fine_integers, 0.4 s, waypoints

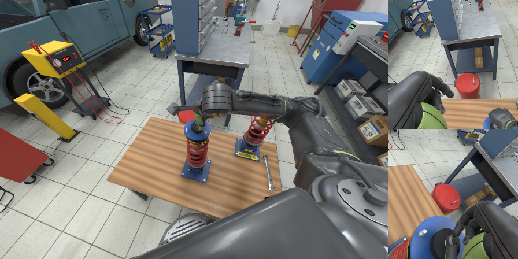R 418 -160 1033, 0 1 -100, 99 -15 0, 6, tips 18 32 106, 18 62 108, 7 43 67, -9 40 60, -21 40 54. L 405 -36 1402, -8 -36 -93, -98 20 0, 44, tips 15 -6 124, 15 -87 126, 6 -43 74, -10 -40 66, -22 -39 60. Base. Camera 96 -27 1423, 60 -22 -77, -34 -94 0
41777,-16009,103295,-23817,-20394,-38,582,1771,3176,10599,1784,6174,10796,660,4341,6701,-950,4040,5964,-2118,4014,5384,40488,-3558,140244,17840,-21894,3381,4434,1509,-598,12447,1485,-8733,12551,621,-4332,7389,-1005,-4045,6578,-2159,-3896,5952,0,0,0

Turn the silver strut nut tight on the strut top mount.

41595,-15821,103256,-29515,-10632,71,0,1837,3706,10374,1994,5384,10453,660,4342,6351,-1048,4139,5723,-2107,4072,5217,40511,-3543,140250,17837,-21895,3398,4460,1444,-589,12452,1480,-8728,12553,622,-4303,7381,-1014,-4034,6494,-2137,-3892,5958,-1,-4,-2
